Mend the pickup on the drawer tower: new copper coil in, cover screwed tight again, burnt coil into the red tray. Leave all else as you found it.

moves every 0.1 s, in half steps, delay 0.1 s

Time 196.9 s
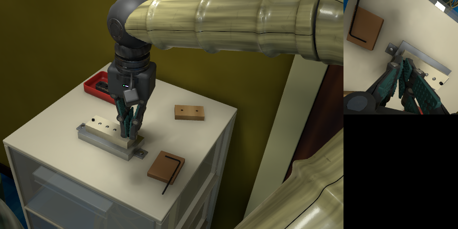C540 R487627395500600501404500527005e571534317

R501504497500518500500
R501504497498516501500e501498497
R500500500500496500500
hold
hold
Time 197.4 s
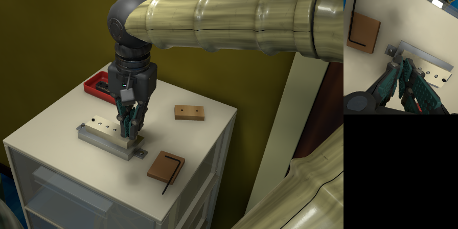C540 R487627395500600500405500530005e571534316

R500500500
hold
R500500500500502500510
R500498500500502500507
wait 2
R500496500
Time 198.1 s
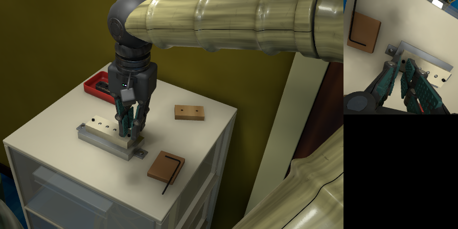C540 R487627395500600500405500531013e571534316

R500480500499498498500
R501468497499490498527
R503472491498474501500
R510484483497454502500e530528494
R519496478496428501500e542544498
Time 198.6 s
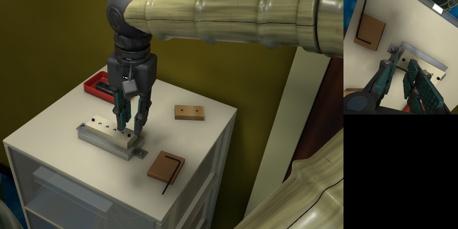C540 R488622394501600500402501522034e572533314

R521502471493410500500e543550499
R522502468492402498500e542552501
R523502467493400497500e539550500
R523502467494398495500e535544498
R523502467494398495500e530538494
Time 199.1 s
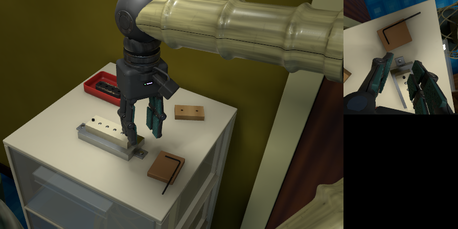C540 R494622386504600495422500437040e585548313

R522502465495396493500e529538490
R523502467495396493500e530538484
R523502467497400492500e531538481
R525500469500400493500e532540473
R523500470500400493500e535540466
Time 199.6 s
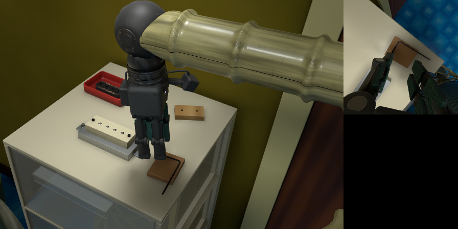C540 R501622377514599501506500400040e594559308

R522502468503398493500e534544457
R520502469503402493500e539550451
R520502472504412495500e536548446
R516506477502426496500e532546451
R512512482502444499500e524542461
